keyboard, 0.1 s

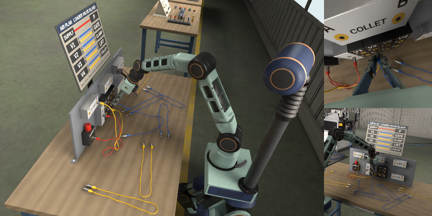R -173 821 1152, -48 87 10, 20 -1 98, 12. Base. Camera 955, 6 59 81, 99 -11 0

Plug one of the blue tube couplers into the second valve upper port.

> a2 w1 x12
